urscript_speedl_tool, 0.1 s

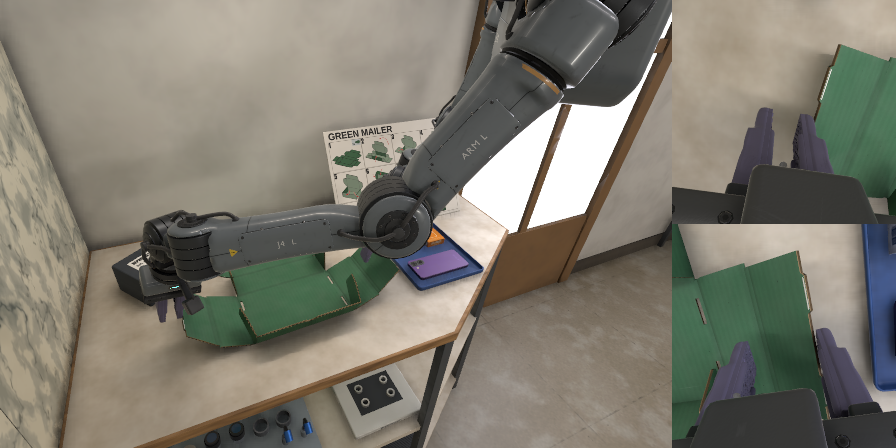R 111 564 723, -17 97 19, 91 8 40, 50. L -306 561 525, -26 96 13, 85 17 50, 19. Base. Camera 1449, 1 56 83, 100 -3 0

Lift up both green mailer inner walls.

speedl(in_tool([0.021, -0.112, -0.104, 0.01, -0.14, 0.01]), a=5) # right
rq_move(119) # right
speedl(in_tool([0.024, 0.083, -0.124, -0.14, -0.11, 0.03]), a=5) # left
rq_move(202) # left
set_base([0.000, 0.000, 0.00])
